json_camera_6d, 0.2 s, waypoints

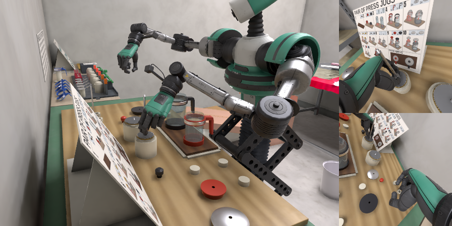R -181 -184 1144, -1 93 36, -45 32 -84, 11, tips 17 28 106, 17 66 108, 7 43 74, -10 40 66, -22 39 60. L -81 53 835, -31 84 44, 37 -32 87, 8, tips 15 -36 124, 23 -58 125, 6 -59 124, -10 -43 56, -22 -42 51. Base. Camera 466, 1 -93 -36
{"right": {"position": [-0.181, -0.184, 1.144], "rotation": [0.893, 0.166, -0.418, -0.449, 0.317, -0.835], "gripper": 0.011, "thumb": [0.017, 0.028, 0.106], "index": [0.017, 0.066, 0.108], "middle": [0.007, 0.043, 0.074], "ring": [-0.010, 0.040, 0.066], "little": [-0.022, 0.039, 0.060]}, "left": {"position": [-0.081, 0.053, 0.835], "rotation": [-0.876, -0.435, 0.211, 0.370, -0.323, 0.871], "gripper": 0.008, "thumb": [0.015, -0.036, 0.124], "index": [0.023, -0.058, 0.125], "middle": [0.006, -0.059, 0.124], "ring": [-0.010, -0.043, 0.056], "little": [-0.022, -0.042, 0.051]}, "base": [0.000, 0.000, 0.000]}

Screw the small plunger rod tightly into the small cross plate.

{"right": {"position": [-0.181, -0.183, 1.143], "rotation": [0.893, 0.166, -0.418, -0.449, 0.318, -0.835], "gripper": 0.011, "thumb": [0.017, 0.028, 0.106], "index": [0.017, 0.067, 0.107], "middle": [0.007, 0.043, 0.074], "ring": [-0.010, 0.040, 0.066], "little": [-0.021, 0.039, 0.060]}, "left": {"position": [-0.080, 0.057, 0.834], "rotation": [-0.636, -0.550, 0.542, 0.740, -0.234, 0.631], "gripper": 0.000, "thumb": [0.018, -0.054, 0.117], "index": [0.021, -0.048, 0.121], "middle": [0.006, -0.051, 0.121], "ring": [-0.010, -0.043, 0.056], "little": [-0.021, -0.041, 0.051]}, "base": [0.000, 0.000, 0.000]}
